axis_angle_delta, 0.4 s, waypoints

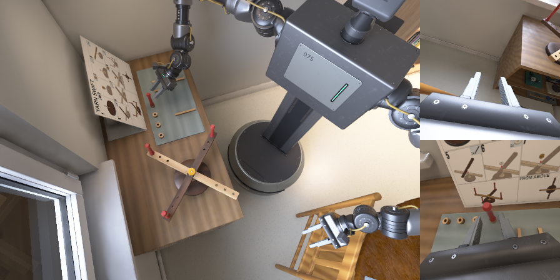R 404 -571 114, 69 -25 -68, -34 -94 0, 37. L 466 341 151, 68 -31 -67, -42 -91 0, 41. Base. Camera 729 47 1142, -29 -23 -93, -67 75 2

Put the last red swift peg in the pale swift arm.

right position: 3.5 -1.2 -5.4; rotation: -0.55 -0.83 0.00 0.7
left position: 0.0 0.0 0.0; rotation: 0.65 0.67 0.36 0.1
base: 0.0 0.0 0.0
